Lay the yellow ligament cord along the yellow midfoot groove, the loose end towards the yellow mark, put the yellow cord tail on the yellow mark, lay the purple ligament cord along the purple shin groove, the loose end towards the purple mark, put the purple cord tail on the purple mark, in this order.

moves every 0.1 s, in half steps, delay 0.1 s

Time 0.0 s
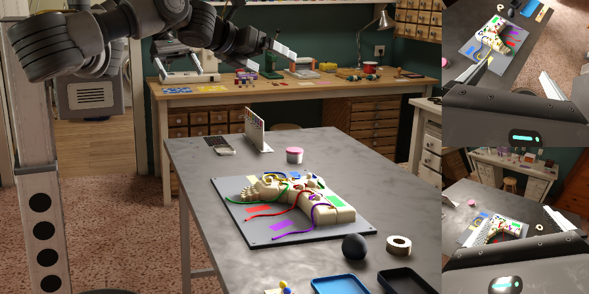C518 R525541525577543546561470426110e421523459 L467563616543564437416503445110e449490715

hold
B500500496
B500500485
B500500470
R498500496 B500500455
R497500495 B500500443
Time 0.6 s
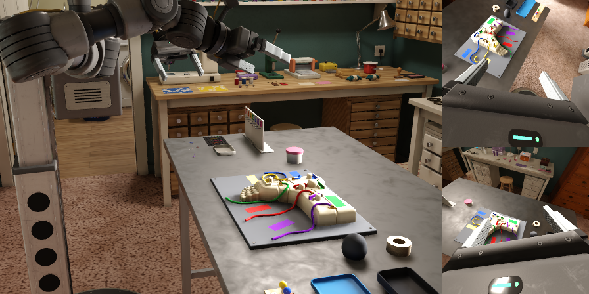C518 R520541517580543541556470423110e414523457 L467563611539564434413503451110e453490712

R497500495 L498500496 B500500435
B500500430
B500500427
R498498501 B500500428
B500500433
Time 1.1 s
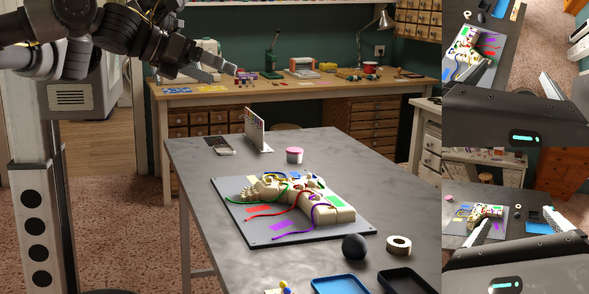C518 R492541484588543520535470411110e376523454 L465563589522564426403503474110e477490691

B500500440
B500500451
R502500504 B500500463
B500500478
R504500505 B500500492
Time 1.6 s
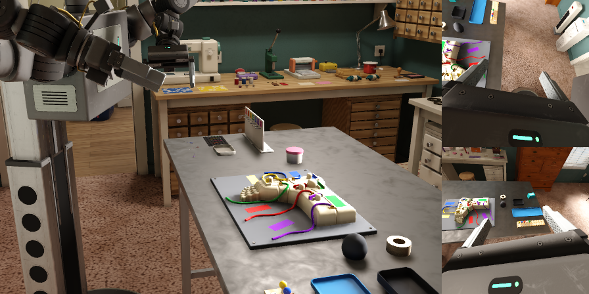C518 R467541466590543503518471406110e344523459 L460563574507564424400503493110e492490670

L502500504
hold
hold
hold
R512510506501500502460 L510510506500500500460e504506513
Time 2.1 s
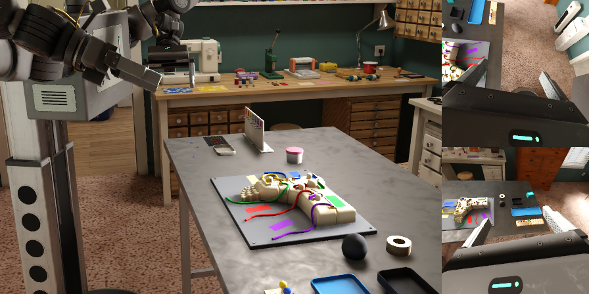C518 R467541466590543503517470406110e343523459 L460563574507564424400503493110e493490669

R531520514502498504460 L524522517500500500460e515528531
R556536524504498505460 L546538531500500500460e528560558
R573548531504496505460 L561550539498500501460e534588579
R585558539505496506460 L572560547498500501460e531606596
R589564541506496508462 L573564549498500501460
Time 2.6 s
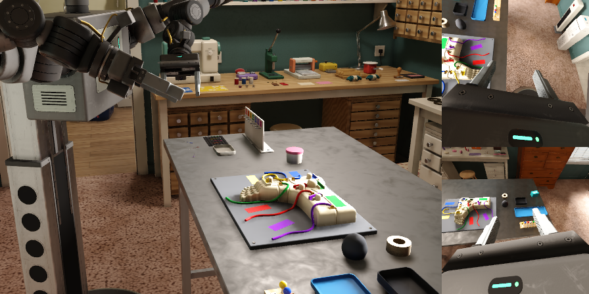C518 R478549470589546506520474406063e354526453 L469572580507564423400503493072e497500679

R585566543506496508500 L571566550500500500460
R581568543506496508500 L571566550500500500467
R577566545506496508500 L574564551
R573566545506496508500 L574564551
R565564546505496506500 L573564549499498503500
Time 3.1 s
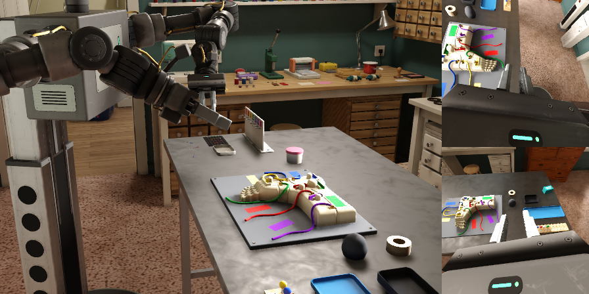C518 R499566481585552512525481405032e382537446 L488588592507564423400502493017e499526703

R559566549506496508500 L573564549e477552553
R552566548506496508500 L574564551e478542546
R546568549506494508500e566540512 L574564551e482540540
R538566551506494508500e555532513 L573564549e484540532
R532566551506496508500 L573566549e487532520
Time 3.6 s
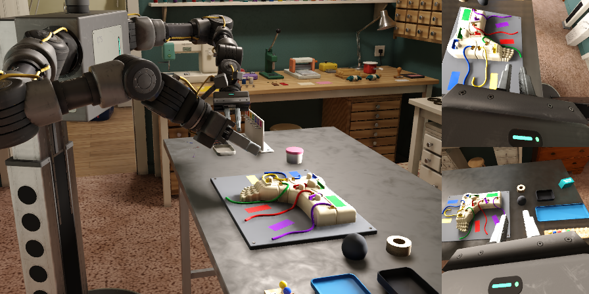C518 R514584494580557519531488406032e406550448 L508606605506563423400501493017e492541717

R525566552506496508500 L574566551498500501500
R521564552507496505500 L573564549
R515564553507496505500 L573564549
R511566555506496508500 L572562547
R508558549506496508500 L567558546
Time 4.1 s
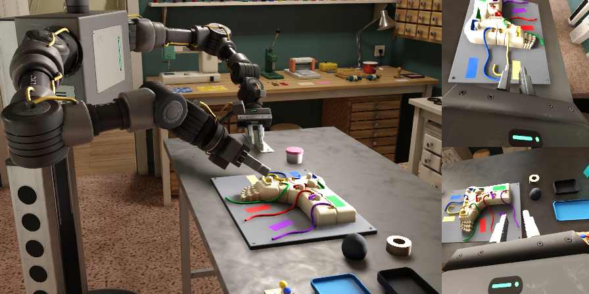C518 R519599506576560525535495406032e414559452 L525620617506563422400500493017e491547719

R506550544505496506500 L559552540500498500500
R504538531 L546542531
R501524520501498502500 L529526519
R500510509 L513512509
hold
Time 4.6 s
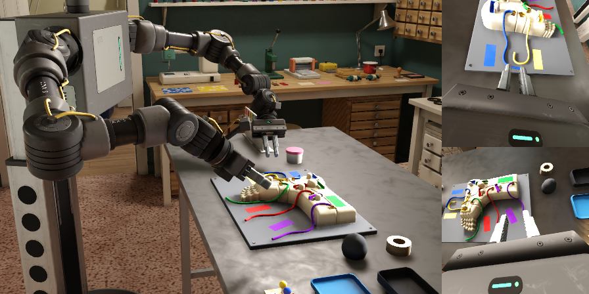C518 R520609515572563529537499407032e420566456 L537631625506563422400500492017e491553716

L500500500
hold
R500500500
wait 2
L502500486
L504502467
L505510446498500501500
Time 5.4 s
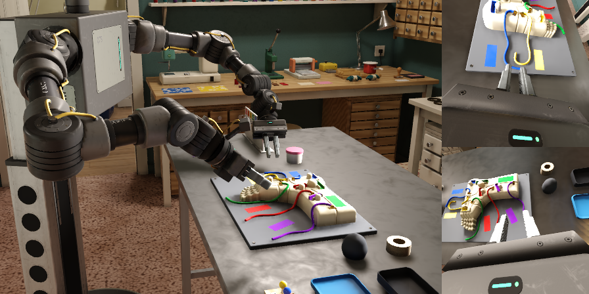C518 R520609515572563529537499407032e420566456 L537631623506563422400500492017e492554716

L508520434
L507528437
L506530448499500498500
L502530468
L500526482
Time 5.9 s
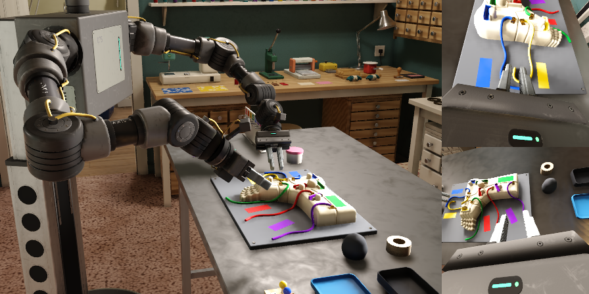C518 R520609515572563529537499407032e420566456 L539638608506562422400500493017e496561703

L500522491
L499520494
L501512497
hold
hold
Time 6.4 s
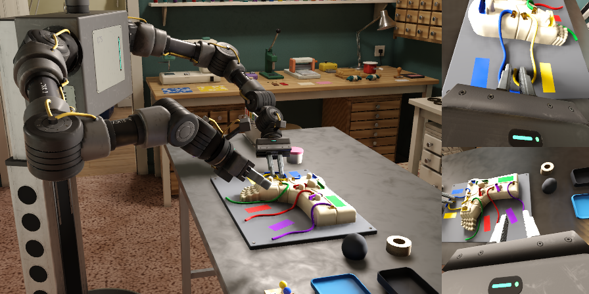C518 R520609515572563529537499407032e420566456 L539642607506562422400500492017e497563700

L500502500500500500483
hold
hold
hold
hold
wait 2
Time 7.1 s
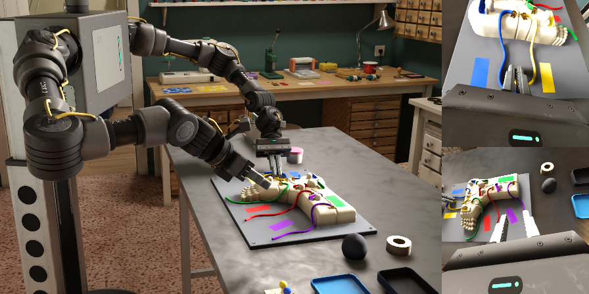C518 R520609515572563529537499407032e420566456 L539642607506562421400500493006e496564700

hold
L502484495500498500500
L503466488500496500500
L501436484500494500500
L493416486500490500500e505450520
L479398488500488500500e501436530
R498500501 L464394491500488500500
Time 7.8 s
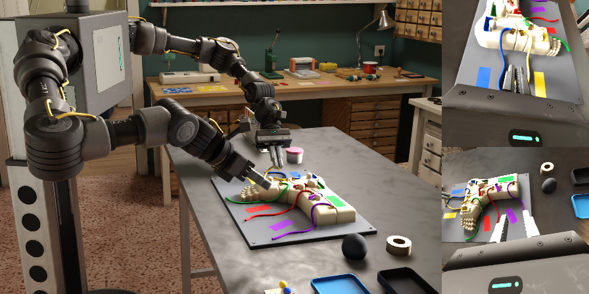C518 R520609515572563529537499407032e420566456 L539631604510562422401500488006e497557703

L452394492503490501500
L443398492503490501500
L435404489504488503500
L429412487504484503500
L428428484503482501500
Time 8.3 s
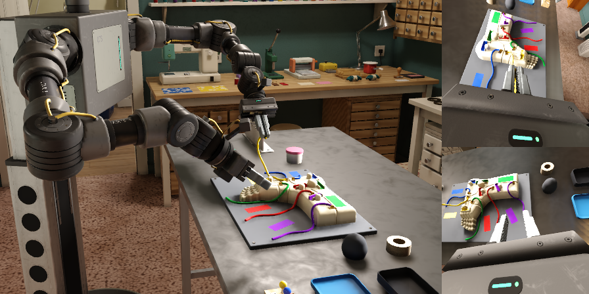C518 R520609515572563529537499407032e420566456 L525603602519563425403500476006e495539712

L430446474502480499500e511454477
L440466449500474500500
L454478422500470500500
L467490400500468500500
L478492391499468498500e537458324
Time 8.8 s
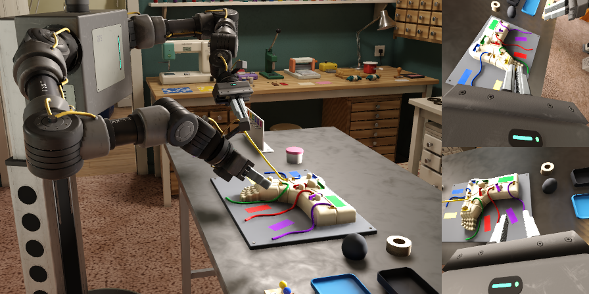C518 R520609515572563529537499407032e420566456 L510593593532564430409500458006e500532701

L487498386496470497500e520458317
L496502386496474497500
L505512386496476497500
L511522395496480497500
L506532412496484497500
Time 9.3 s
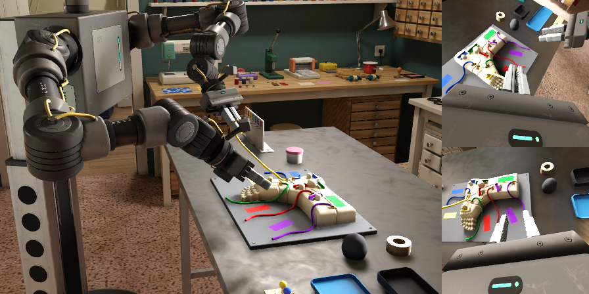C518 R520609515572563529537499407032e420566456 L508593564549562438422500438006e504524659

L496538437
L475552472499500498500
L457568499500508500500e497550490
L444584523501516502500e507554514
Re500496500 L441588535504518503500e508560530
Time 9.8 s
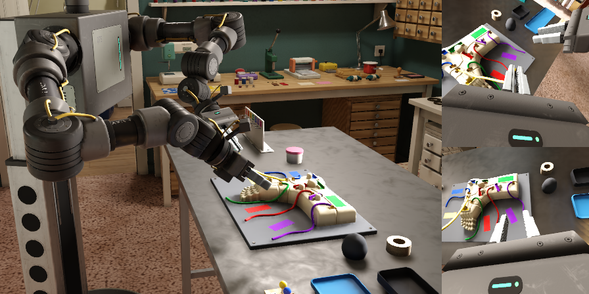C518 R520609515572563529537499407032e420566456 L504604551553560440425501434006e501534641

L448582554504514505500e511556546
R501496502 L460562568503508505500e510540557
R494504521 L478548593504502503500
R492502544500502500500 L494532607504498503500
R489508574501504502500 L511524615504492503500
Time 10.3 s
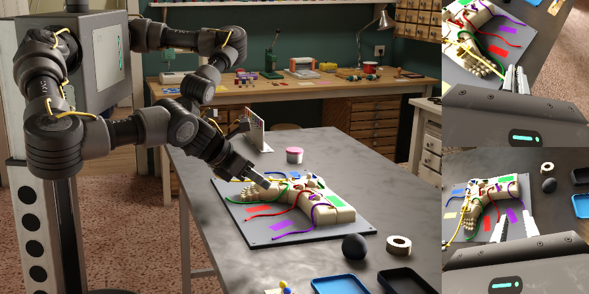C518 R520609516573563529537499407032e421566456 L493622565546563437419500441006e504546653

R490512598500506500500 L525522615501486502500
R494516612500506500500 L544524610500478500500e490552636
R499518616500506500500 L563524603500474500500
R506522617500504500500 L579526590500476500500
R510524617500504500500 L588526577499480498500
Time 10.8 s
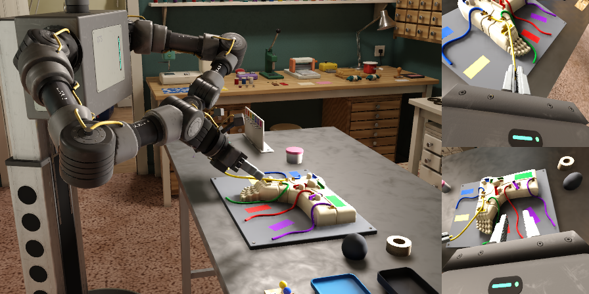C518 R518613542574563525533500405032e438576470 L503628595554565446429500429006e502555688

R515528613 L586530563499486498500e472528580
R519528608 L578528551e475524563
R526528599499500498500 L560522533
R528528586501500497500 L540514518500498500500
R526522563 L519506506
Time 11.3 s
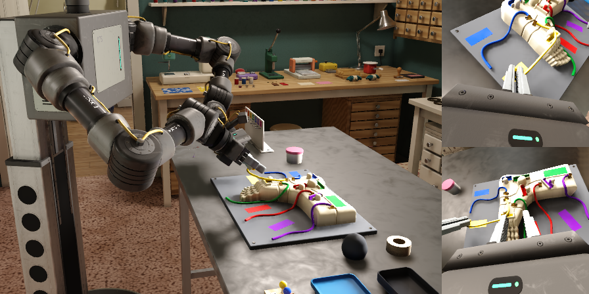C518 R522619567574563524531500405032e451585487 L521635608559564450435500424006e498559701

R518518542501500497500
R510508522
hold
hold
hold
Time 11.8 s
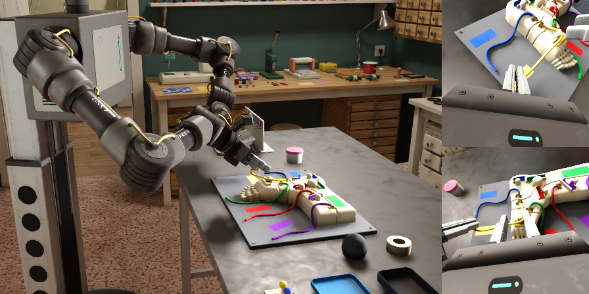C518 R527623577575561524531500405032e455589495 L523636609559564451436500423006e498559701

hold
hold
R511506504
R523514507502500499500
R521524506
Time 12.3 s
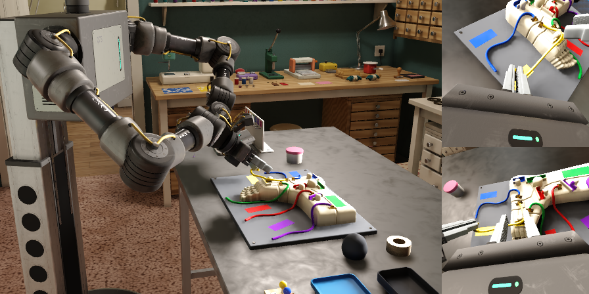C518 R528624577575561525531500405032e455589495 L523636609559564451436500423006e498559701

R512528503
R503528501
R500522500499500498500 L497500499
R497514499 L494504496500494500500
L488510493500490500500
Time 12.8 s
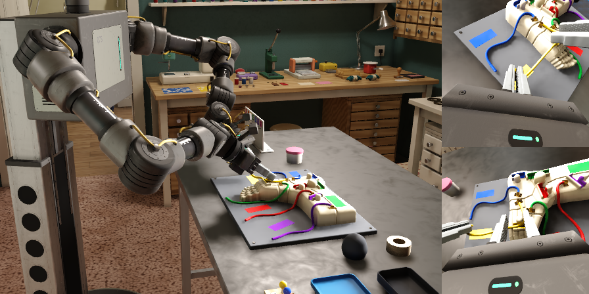C518 R530630578575561525531500405032e454591496 L523636609559564451436500423006e498559701

L484520485500488500500
R499498498 L485528483500490500500
R500486500 L492526484499496498500
R497472499 L499518489499504498527
R488460499 L500508496
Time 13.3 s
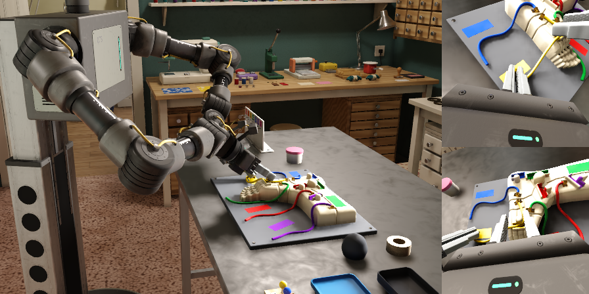C518 R530629578576561525531500405032e454591496 L521641605563564455442500419006e498565696

R477458493501500502500
R473468491499500503500
R472480489 L499500498
R484492494
hold
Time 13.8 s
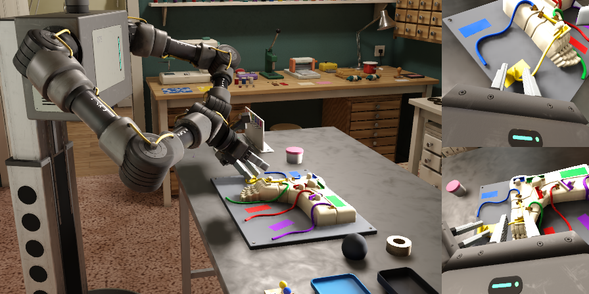C518 R525621576575561525531500405032e454589495 L521642605562564454440500420033e498566695

R500500500
hold
hold
R493498481501498502500 L498480501
R487496460 L495456504500502500500
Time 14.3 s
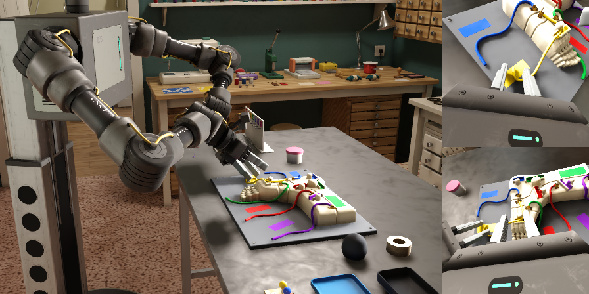C518 R524621576575562525531500405032e454589494 L520641605562564454440500420033e498566695

R481492429499494503500 L494428514500510500500
R475492408499492503500 L490412525501518502500
R475492390499490503500 L488418535501526502500e489420570
R474498386499490503500 L486434540501532502500e478430573
R478498386498488501500 L490460534500528500500e477452562
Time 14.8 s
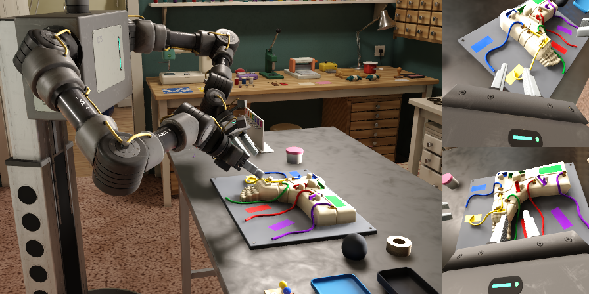C518 R519620555572563529537500407032e444583478 L518624610555564446430500429033e497552705

R480500385500488500500 L494476525500520500500e480474545
R486506384500488500500 L498490510500510500500
R489514381500490500500 L499496503
R490524387500490500500
R492532391500490500500
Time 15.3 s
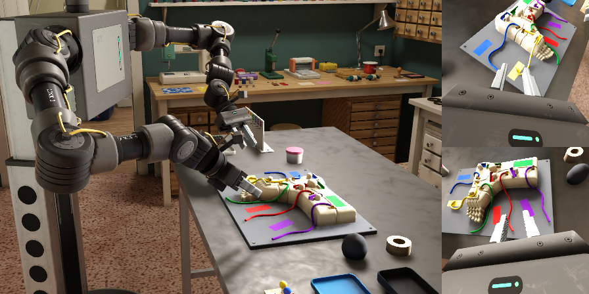C518 R515621526569564535546500411032e423574460 L517619614548564440422500438033e493546715

R494540396500490500500
R498540408502490499500
R498534428502492499500
R499524452
R500512478499498498500
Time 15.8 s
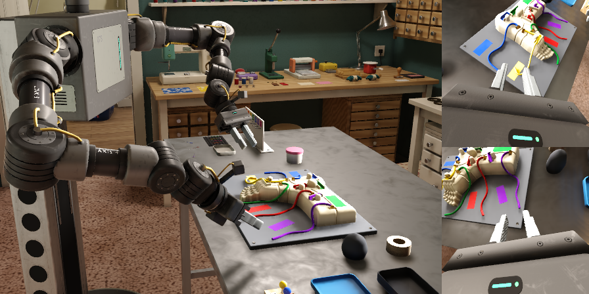C518 R514630504565563541553501415032e411570454 L517619614548564440422500438033e493546715

R501504493
hold
hold
hold
R517502512
R536506525502500499500e536514516
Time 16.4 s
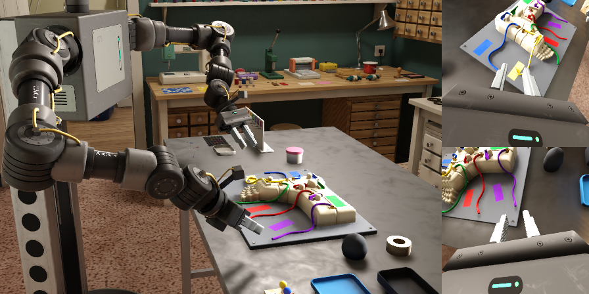C518 R514631502566563541553500415032e411570454 L517619614548564440422500438033e493546715

R556520537e555524527
R561532539501500497500
R551536531
R532534520
R516530510
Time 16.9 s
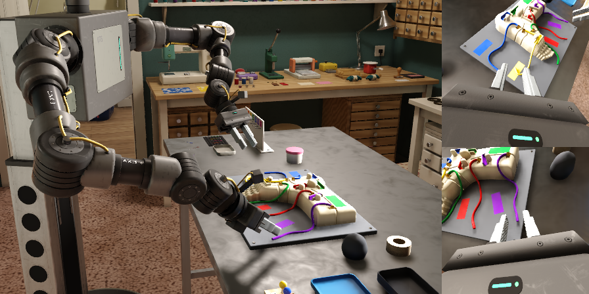C518 R526637509566562542554500416032e422576461 L517619615548564440422500438033e493546715

R507526505
R501516502
R501508502
hold
R500502500500500500468
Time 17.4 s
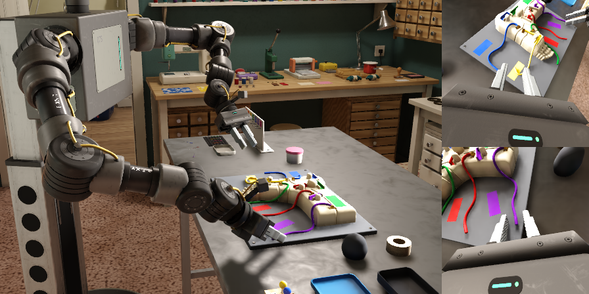C518 R528642511567562542554500416032e425580463 L517619614548564440422500438033e493546715

hold
hold
R502502499
hold
hold
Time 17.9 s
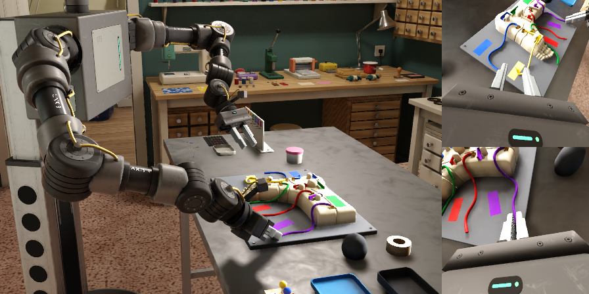C518 R528642511567561542554500416006e425580464 L517619615548564440422500438033e493546715

hold
hold
R505484502500502500500
R509464505502504499500
R517432512502506499500
R517414521500510500500
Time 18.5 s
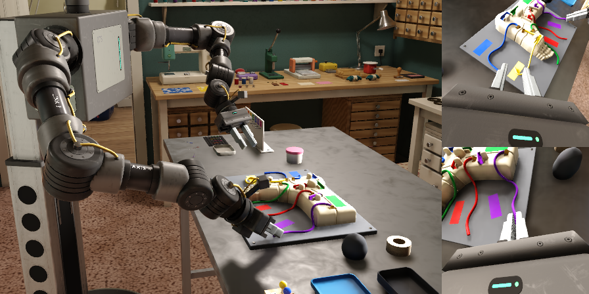C518 R529639511567561541552500415005e425579463 L517619614548564440422500438033e493546715

R517396534500512500500
R508398549500512500500
R503400561500512500500
R499406572500512500500
R499412580500512500500
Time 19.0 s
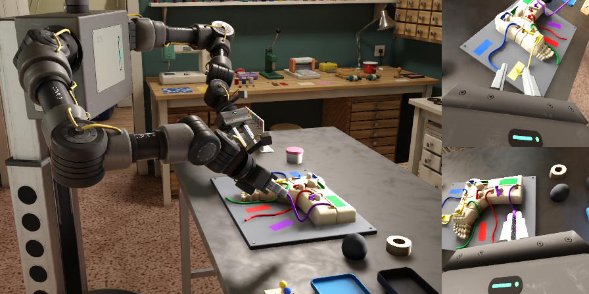C518 R532613522572561534543500410005e432570463 L517619614548564440422500438033e493546715

R500420587500514500500
R508432594500518500500
R518444600500522500500
R535460603500524500500
R549472601499526498500
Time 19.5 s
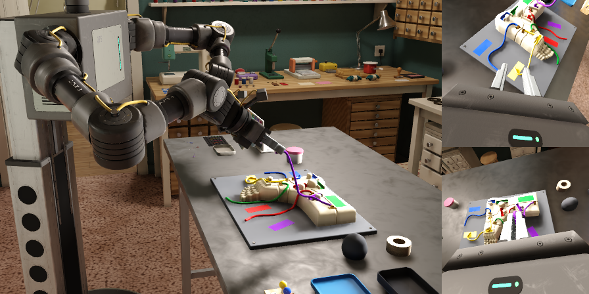C518 R533596543576560525531500405005e448566472 L517619614548564440422500438033e493546715

R562482596500528496500
R571490592500528496500
R580504583500528496500
R582520573500524496500
R577536563501520493500
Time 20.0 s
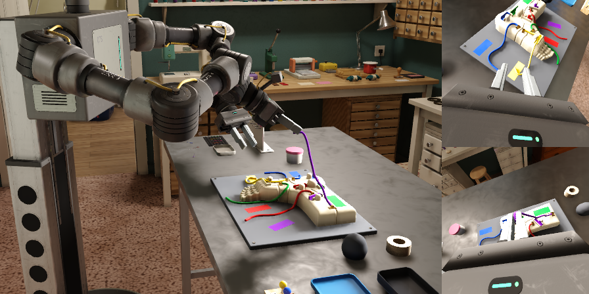C518 R549592566581558507508500400005e472562502 L517619615548564440422500438033e493546715

R562548554501514493500
R521558543500508496500
R479564535500504500500
R445570520501500502500
R427568504500498504500
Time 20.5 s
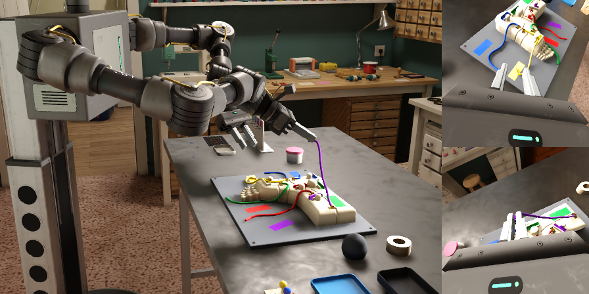C518 R559604580583556497497500400005e477566518 L517619615548564440422500438033e493546715

R412556483501490506500e468540449
R403544465499482507500e462528425
R399538451499476507500e454512400
R399536447500470509500e445500387 L500500496
R410536434499468507500 L506498484
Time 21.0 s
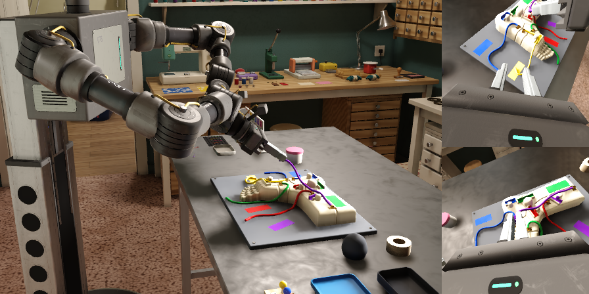C518 R535618574580559508510500400005e466574499 L517619615548564440422500438033e493546715

R425538419499468507500 L513498467
R442538404500470504500 L525496441497500499500
R460536395502470504500 L532496420496498497500
R488536393501472502500 L539496406e536500405
R512536392500476500500 L542496404498498496500e533500402
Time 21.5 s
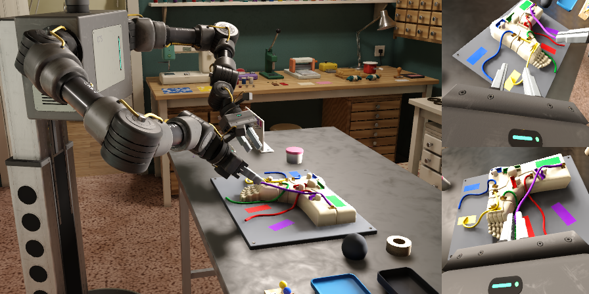C518 R519627553572563527535500406005e444570471 L522619601549563439422500437033e500546700

R530536392501480497500 L547496404496498495500e526500403
R540534394501482497500 L549498403496498495500e520508404
R543528401501486497500 L550498402496498495500e515508408
R542524413501490497500 L551498404496498497500
R532516438 L554498405496498495500
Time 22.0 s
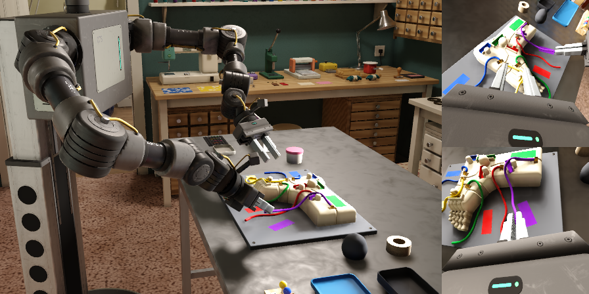C518 R526635529568562538548500413005e435568463 L533618579551560438423500436033e504547680

R519510462501498497500 L555498407496498495500
R509502482 L553500412494498496500
L551502417496500495500
L552512428496500495500
L550520438496500495500
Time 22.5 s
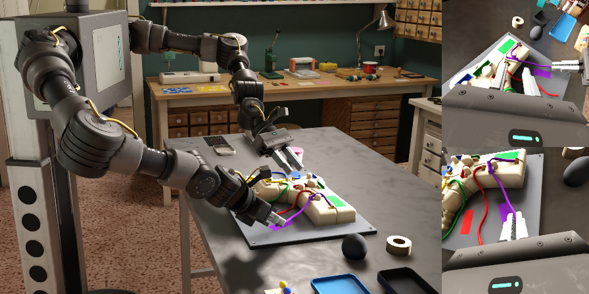C518 R531637520568561540551500414005e434568463 L546619556553556437423500436033e504552658

L540524458
L529518473
L514508489499500498500
L505502496
hold
